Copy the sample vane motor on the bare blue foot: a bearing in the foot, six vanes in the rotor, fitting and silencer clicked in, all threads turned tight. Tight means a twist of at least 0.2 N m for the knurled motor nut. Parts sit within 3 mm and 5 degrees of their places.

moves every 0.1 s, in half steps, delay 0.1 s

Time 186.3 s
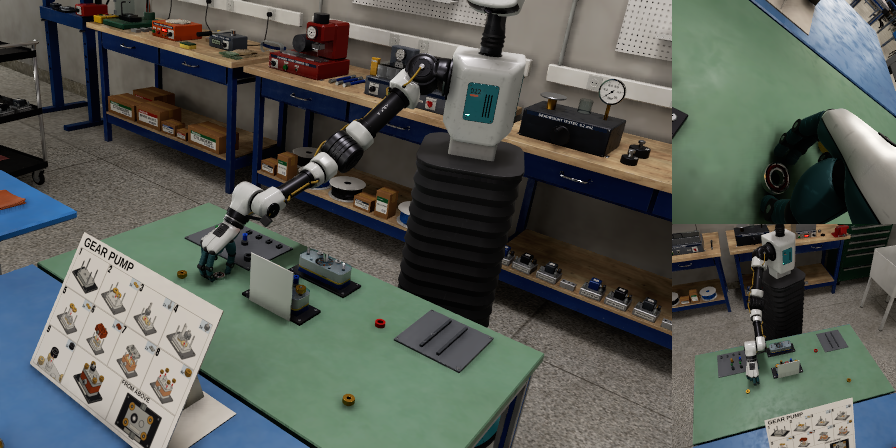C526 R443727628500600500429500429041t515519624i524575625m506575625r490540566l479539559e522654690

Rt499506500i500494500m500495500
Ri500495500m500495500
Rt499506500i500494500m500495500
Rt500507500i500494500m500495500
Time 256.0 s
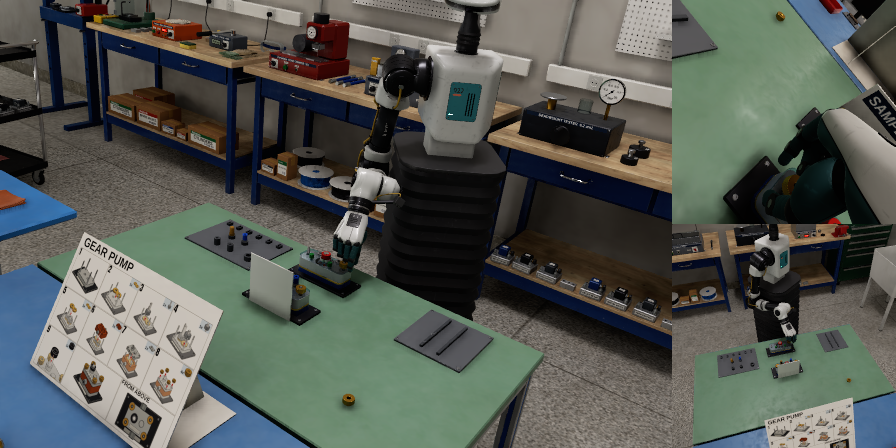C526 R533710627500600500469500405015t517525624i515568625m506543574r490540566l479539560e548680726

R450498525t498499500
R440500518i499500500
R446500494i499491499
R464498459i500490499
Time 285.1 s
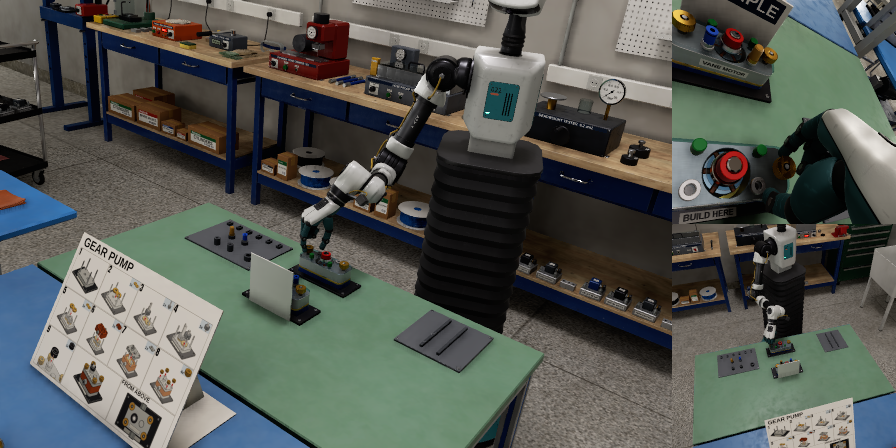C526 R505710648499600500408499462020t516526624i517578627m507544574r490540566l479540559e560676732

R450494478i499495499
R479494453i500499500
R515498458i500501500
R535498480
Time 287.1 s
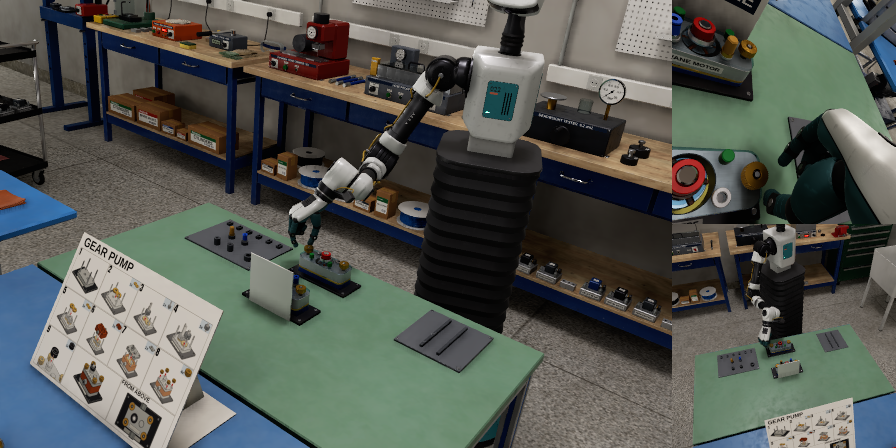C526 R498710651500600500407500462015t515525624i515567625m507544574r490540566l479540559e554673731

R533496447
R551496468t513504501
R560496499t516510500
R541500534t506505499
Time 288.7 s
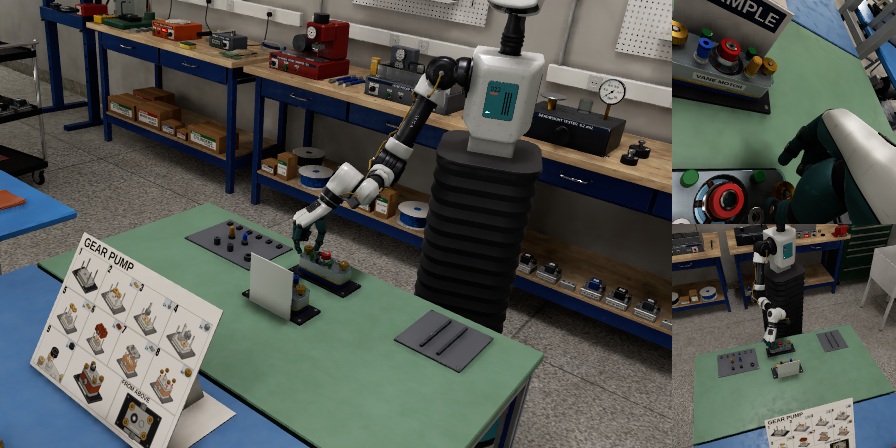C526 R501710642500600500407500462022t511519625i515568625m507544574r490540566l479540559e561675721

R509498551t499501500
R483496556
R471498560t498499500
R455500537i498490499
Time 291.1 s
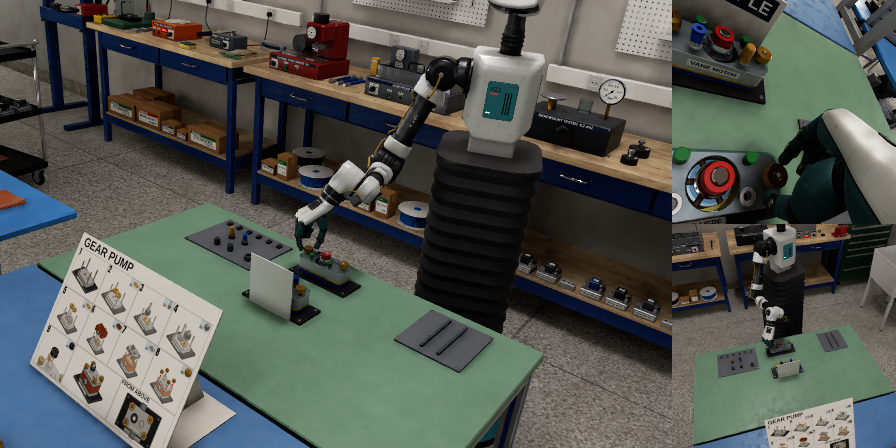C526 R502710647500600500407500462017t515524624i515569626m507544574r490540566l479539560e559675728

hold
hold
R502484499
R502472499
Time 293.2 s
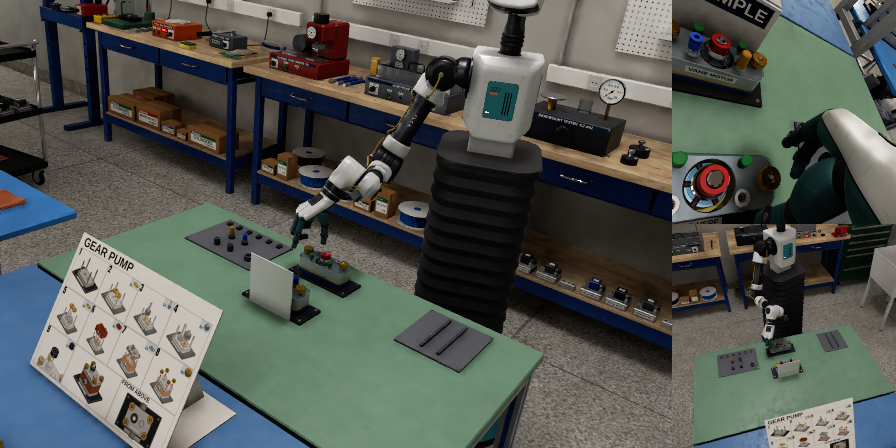C526 R502707647500600500407500462066t515500626i519596627m504565617r490540566l479539560e558675728

Rm502518500
hold
R501494502500494500500t500505501i501496500m501493500
R500484500500468500500t500511501i500489500m500488500
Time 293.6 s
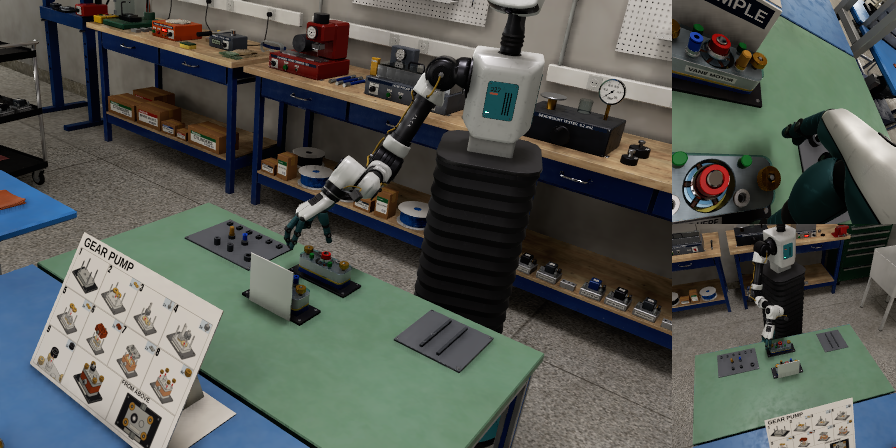C526 R502707647500600500407500462096t515488623i523603625m506605625r490540566l479539560e558675728

R500472500500438500500t499515501m500488500
R500466500500418500500t499513500m500488500
R503474500500416500500t500511500i500493499m500488500
R503500500499442498500t500512500i500489500m500488500
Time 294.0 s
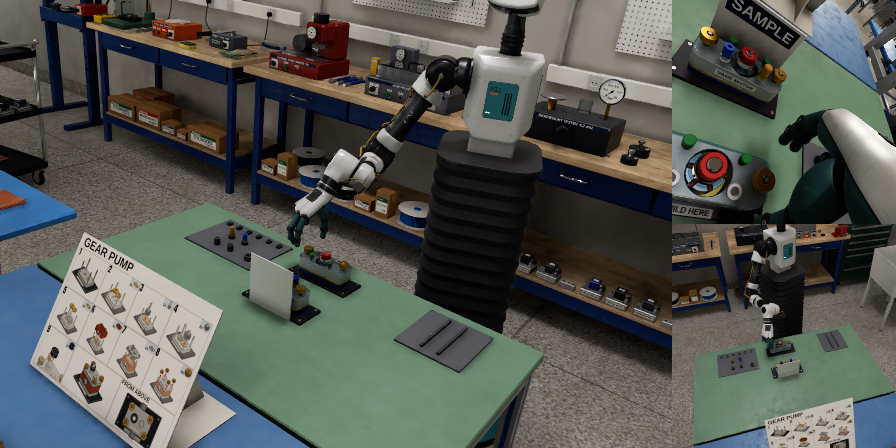C526 R502703647500600501425500434073t515503625i523592625m506591625r490540566l479539560e549670737

R504522499499472498500t500512500i500488500m500488500
R504524499t500511500i500488500m500488500
Rt500509500i500488500m500495500
R502500499t500508500i500495500m500495500
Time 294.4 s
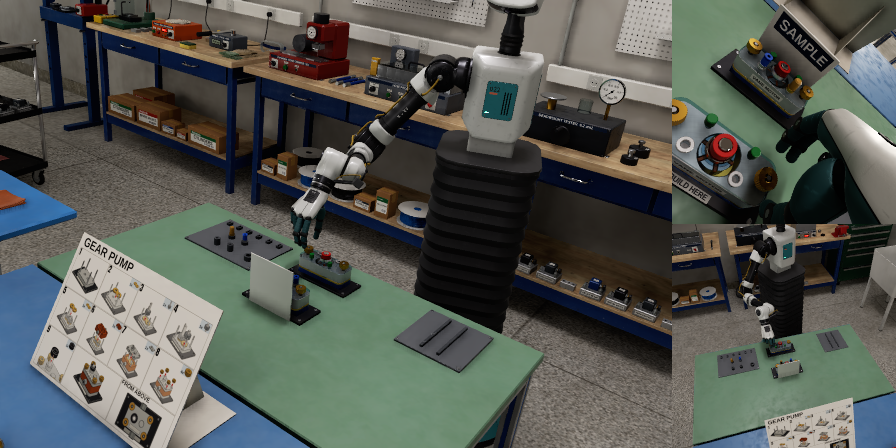C526 R502705647500600501444500417045t515516624i523579625m506575626r490540566l479539560e544666742

Rt500503500i500495500m500497500
Rt500503500i500497500
Rt500503499i500496499m500498499l500501499
R502498499t500501500i500499500m500499500
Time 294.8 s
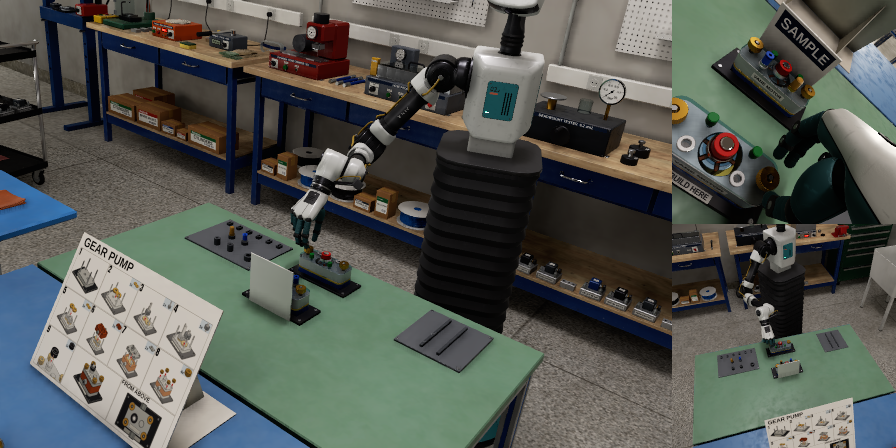C526 R502706647500600500444500417032t515523625i523571625m506570625r490540566l479539560e544666742

R502506499
R502516499l500500501
R502524499
R502524499
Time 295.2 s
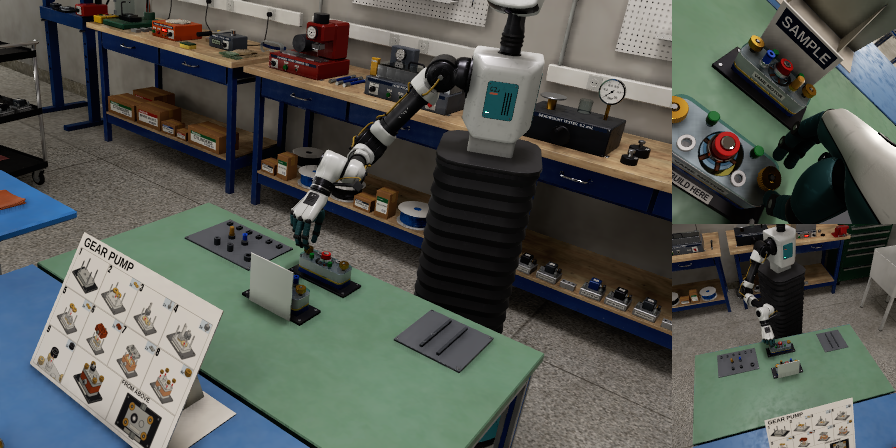C526 R502707646500600500444500417030t515524624i523570625m506569625r490540566l479539559e545666742

R503514500498500501500
R503504500
hold
hold
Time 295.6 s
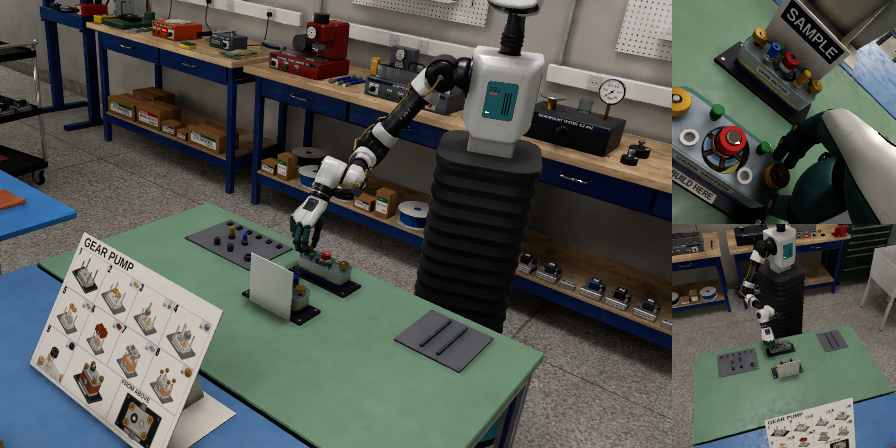C526 R502711646500600500444500417031t515524625i523570625m506569625r490540566l478539560e546668741

Rt500506500i500495500m500495500
hold
Rt500506500i500495500m500494500
Rt500502500i500495500m500494500
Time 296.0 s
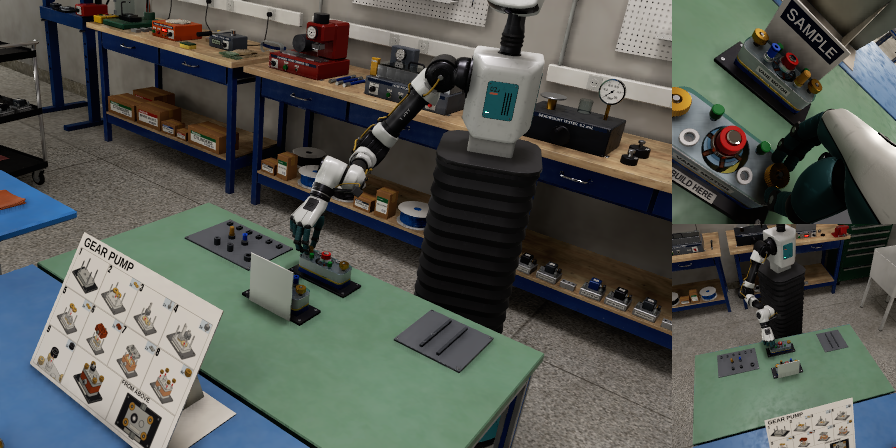C526 R502711646500600500444500417022t515528625i524566626m506565626r490540566l478539560e546668741

Rt500500499i500499500m500497500
Rt501513496i499494498m500494497r500500499l501500499
Rt503526491i498489496m499489494r500500497l501500497
Rt504535486i498484494m499485492
Rt504533486r500500497
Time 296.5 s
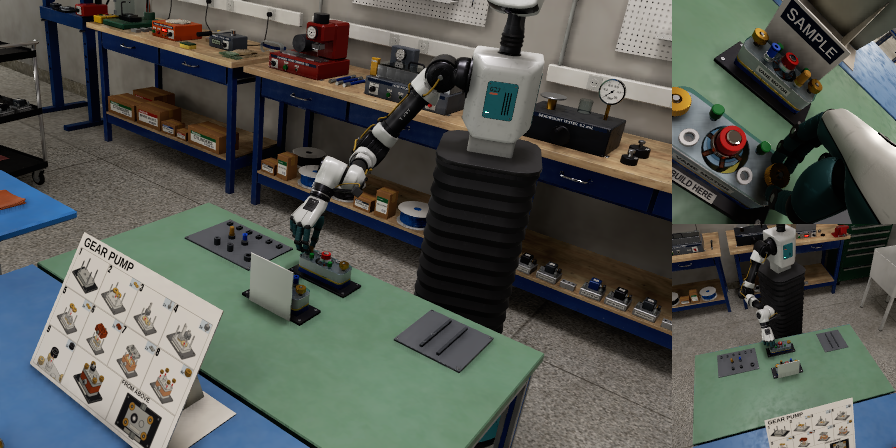C526 R502711646500600500444500417018t515530624i523563625m506562625r490540564l479539558e546668741

Rt504533486i498484494m499485493r500500497l501500497
R502496499500502500500
R502496499500516500500r500500497
R502496499500530500500i497483494r500500497l500500498
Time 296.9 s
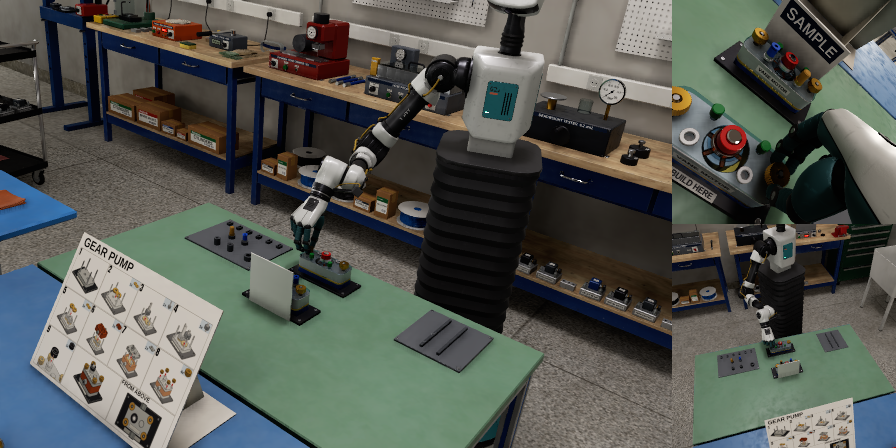C526 R502711647500600500443500418016t514531624i525563625m505562625r490540561l479539555e547668741

R502496499500540500500
R502496499500542500500t506532486r500501498l500500498
R502496499501542502500
R502496499501542502500
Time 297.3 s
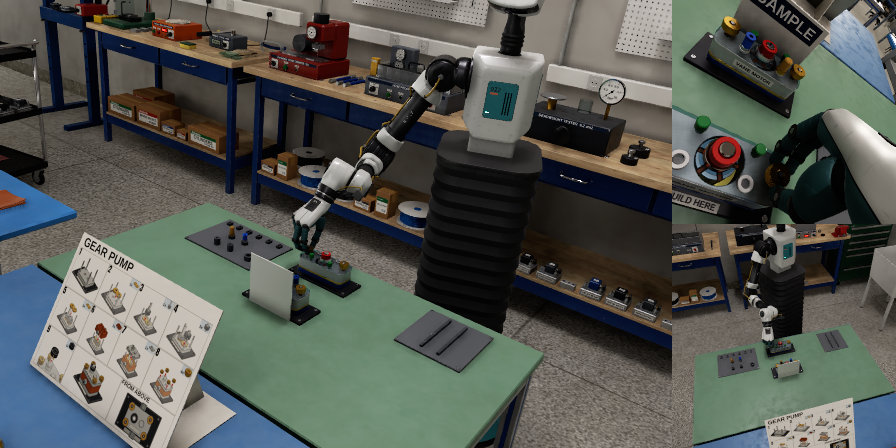C526 R502711646500600500425500434015t511531624i525562625m505561625r491540558l479540553e552671738

R502496499500542500500t511532486r499501499l500501499
R500496500500542500500
R500496500500532500500
R500496500501522502500t514532486r500501499l500501499
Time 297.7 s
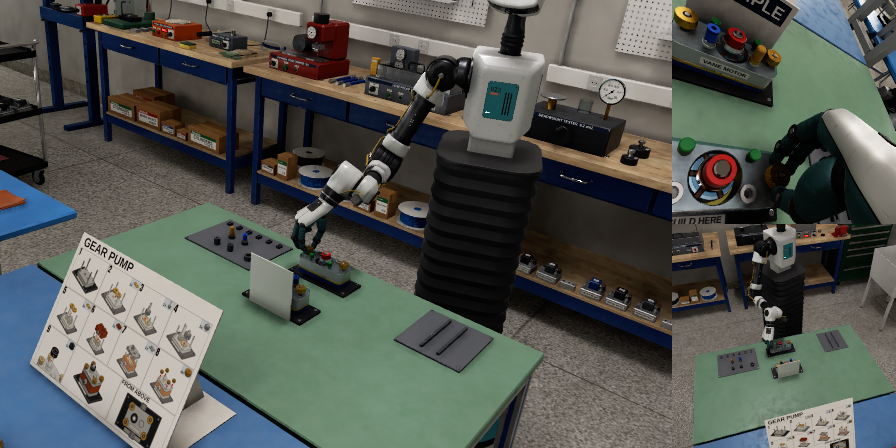C526 R502711646500600499410500457015t509532623i525562625m505561625r490541557l479540552e557675731

R500496500501516502500
R500496500500516500500
R500496500500514500500t514533486i495484494r500502499
R500496500500514500500
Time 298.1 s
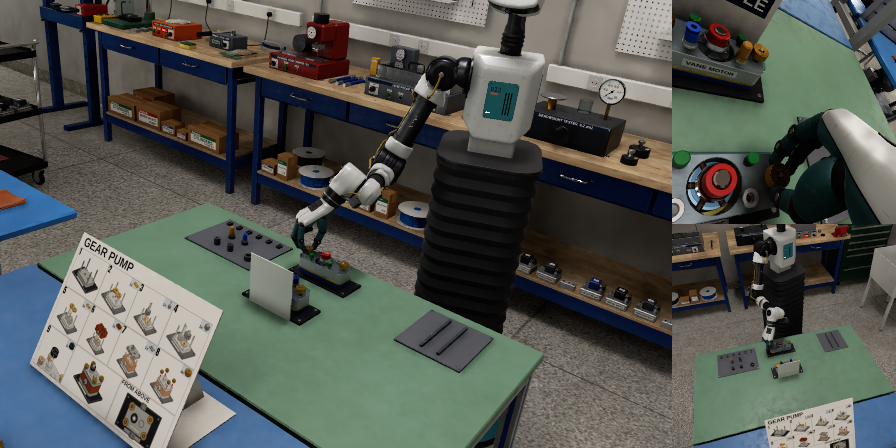C526 R503711646500600499406500467015t510531624i525561625m505561625r490542556l478541551e560675727

R500496500500514500500t515533485
R500496500500516500500
R500496500500516500500
R500496500501514502500
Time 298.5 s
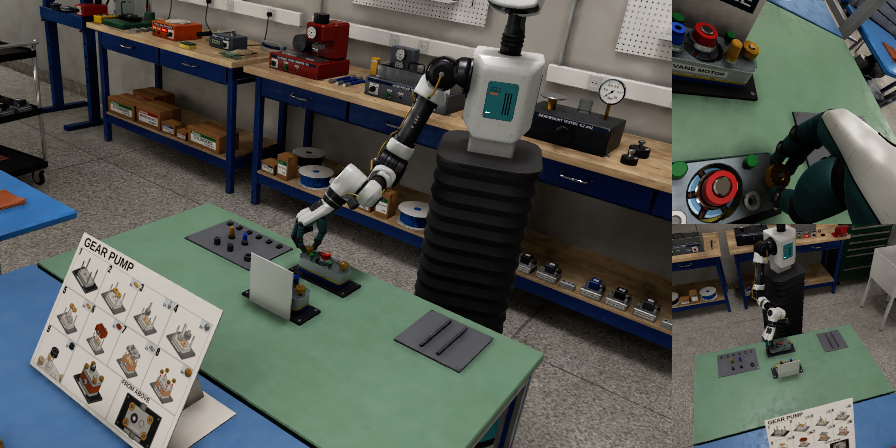C526 R502711646500600499403500476016t510531624i524562625m505561625r490543556l478541551e561676725

R500496500501514502500t516533485i497483493
R500496500500514500500
R503496500500500500500
hold
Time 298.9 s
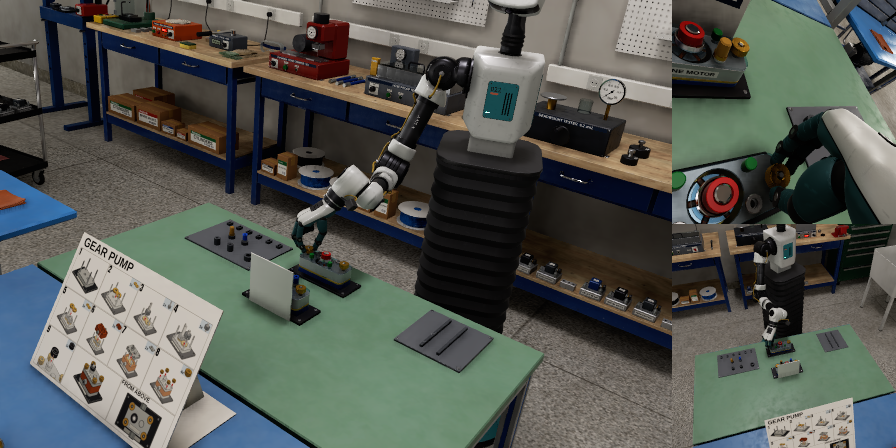C526 R503711646500600499401500484016t511531624i524562625m505561625r490543556l478541551e563676722

Rt517534485
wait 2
Rt514532486m500487494
Rt507516495i498492497m500493497
Rt499500500i500501500m500501500
R502494499t500498500i500502500m500502500
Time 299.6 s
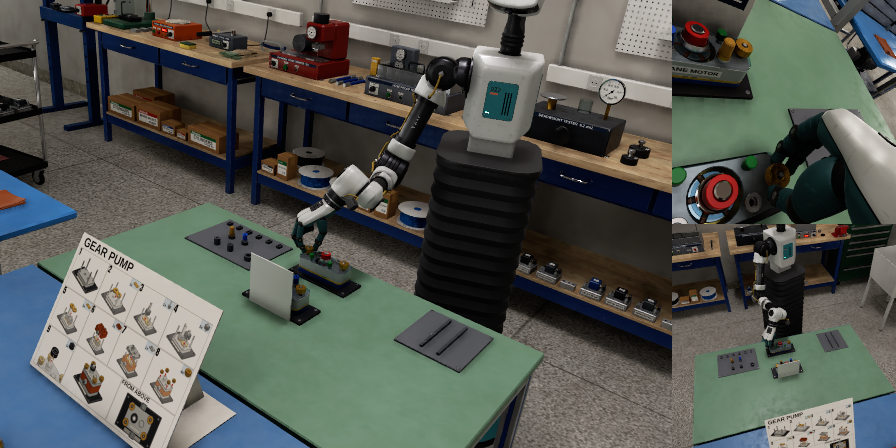C526 R503711646499600500402499480016t513530624i524562625m505562625r490543556l478541551e562676723

R500492500t500496500i500504500m500504500
R503488500t502493500i500507500m500507500r500498502l500499501
R503484500t503494500m501506500r500499504l500499503
R503480500t502497500i500503500m501503500r500498507l501497504
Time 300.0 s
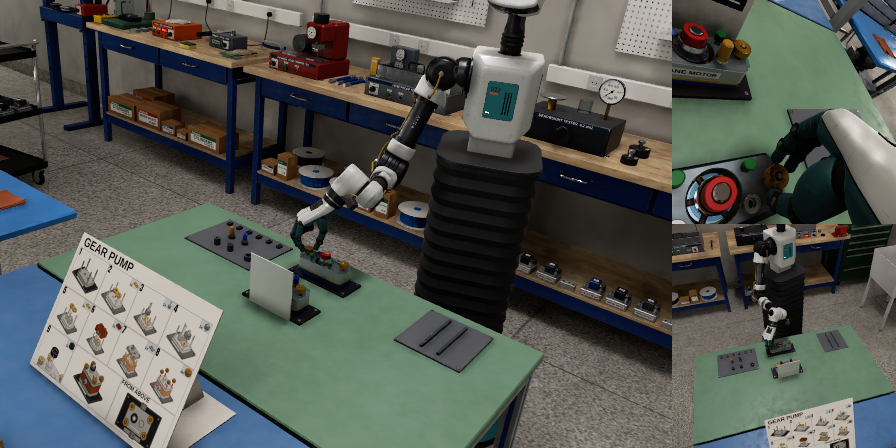C526 R502710646499600500402499481026t513526624i524567625m505566625r490543556l478541551e562676723

R500478500t501501500l501499505
R503482500r500499503
R503490500r500500502l500500502
Rr500500502l500500502
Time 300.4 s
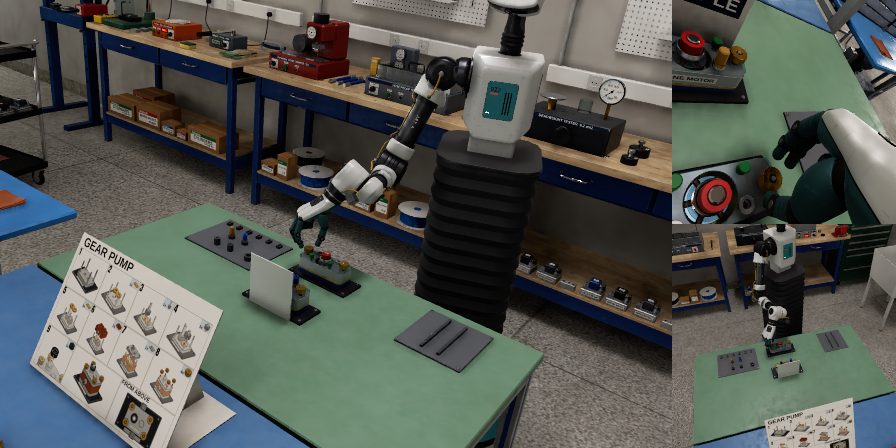C526 R502707646499600500402499481031t515523624i524570625m506569625r490541563l479539556e561675723

hold
Rr500500502l500500502
R508486494500486500500
R521466484500460500500r500499501
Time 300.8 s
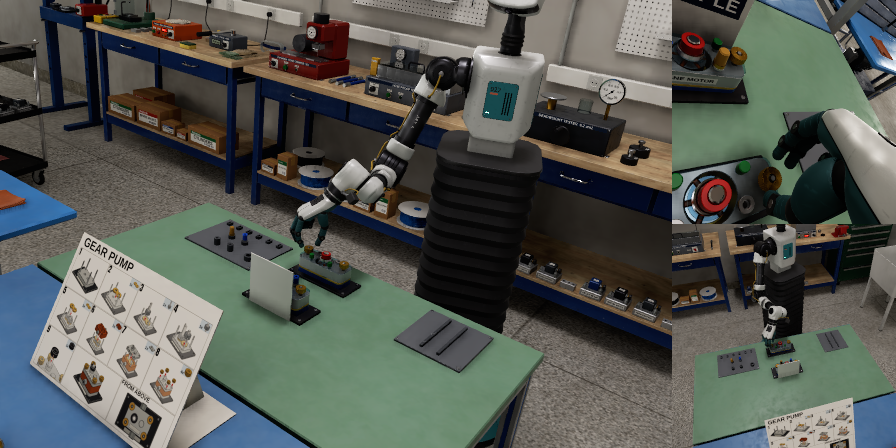C526 R503707646499600500402499481031t515524624i524570625m506569625r490541565l478539558e561676723

R538454471500434500500
R555460460500418500500
R568472450500410500500
R571482445500410500500
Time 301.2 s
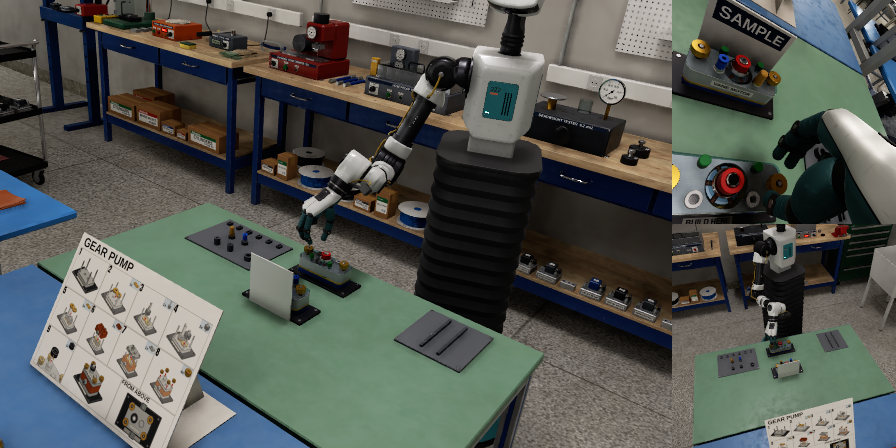C526 R508701641500600500415500447031t515524624i524570625m506569625r490540566l478539559e559675726

R575492443500408500500
R573504444502410499500
R560520454500424500500
R538538471499448498500
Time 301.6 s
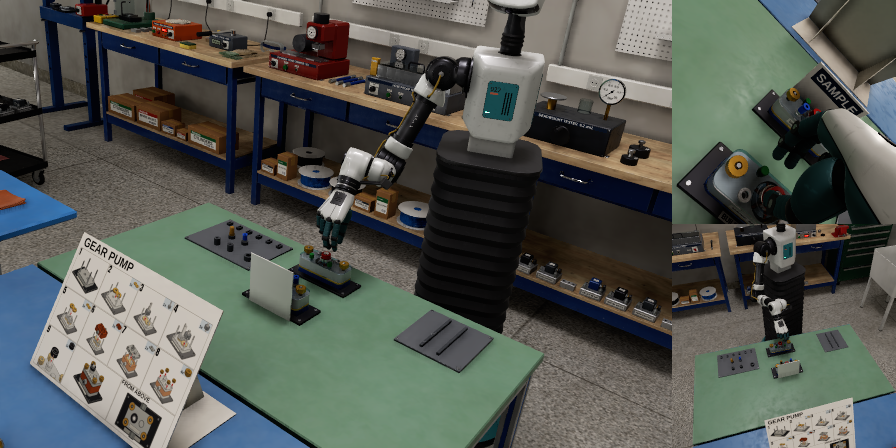C526 R522699631499600500460500408031t515524624i524570625m506569625r490540566l478539559e560675724

R519546488499474498500
R506540498
R503530500
R503522500
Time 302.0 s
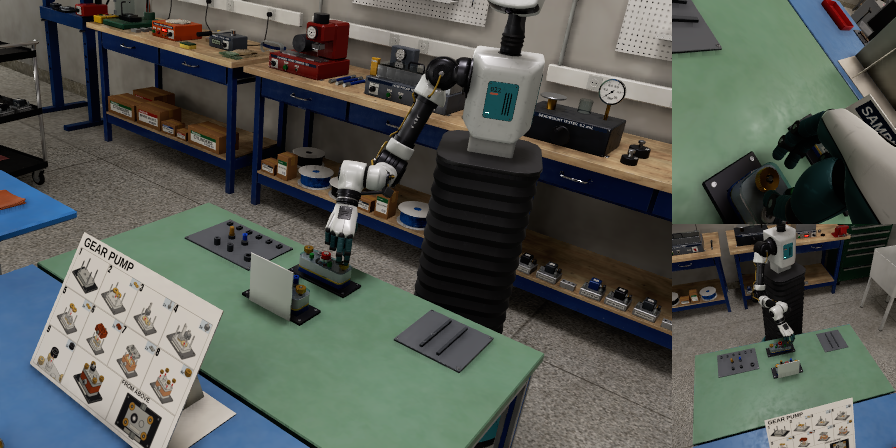C526 R527707627500600500483500401031t515524624i524570625m506569625r490540566l478539559e561675722

R503518500500500500500
R503508500
hold
hold
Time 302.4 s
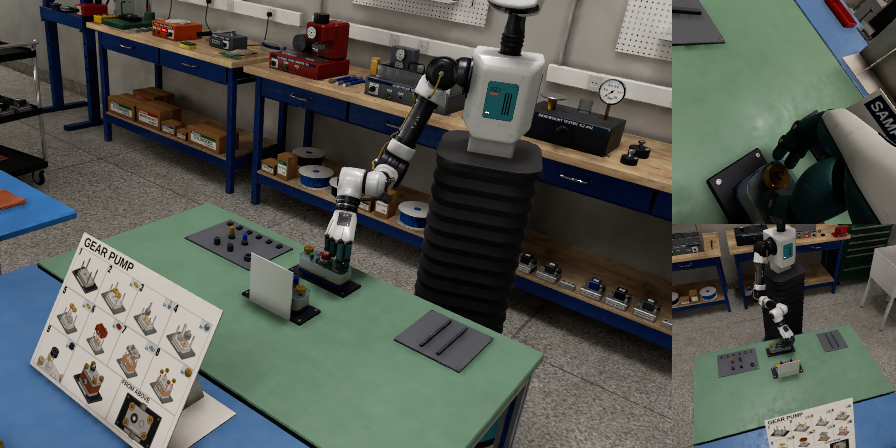C526 R527711627500600500483500401031t515524624i524570625m506569625r490540566l478539559e562676723

R503498500t500505500i500496500m500496500
hold
Rt500505500i500496500m500496500
R503496500500502500500t500505500i500495500m500496500
R503496500499514498500t500499500m500496500
